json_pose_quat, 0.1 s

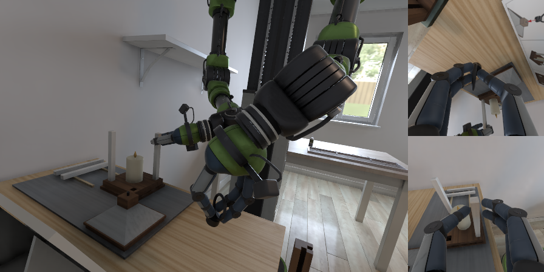R 433 -219 163, -10 -93 -35, -100 9 3, 20, tips 0 -19 145, 12 18 147, -12 18 146. L 621 58 129, -17 -23 -96, 69 -72 4, 5, tips 0 10 145, 12 -12 148, -12 -11 147. Base. Camera 907 157 314, -88 -42 -20, -45 89 11
{"right": {"position": [0.433, -0.219, 0.163], "rotation": [0.429, 0.560, -0.602, 0.374], "gripper": 0.020, "thumb": [0.000, -0.019, 0.145], "index": [0.012, 0.018, 0.147], "middle": [-0.012, 0.018, 0.146]}, "left": {"position": [0.621, 0.058, 0.129], "rotation": [0.074, 0.919, 0.368, -0.124], "gripper": 0.005, "thumb": [0.000, 0.010, 0.145], "index": [0.012, -0.012, 0.148], "middle": [-0.012, -0.011, 0.147]}, "base": [0.000, 0.000, 0.000]}

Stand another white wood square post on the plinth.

{"right": {"position": [0.435, -0.204, 0.173], "gripper": 0.021, "thumb": [0.000, -0.020, 0.146], "index": [0.012, 0.019, 0.147], "middle": [-0.012, 0.019, 0.146]}, "left": {"gripper": 0.000, "thumb": [0.000, -0.020, 0.126], "index": [0.012, 0.015, 0.133], "middle": [-0.012, 0.015, 0.133]}}
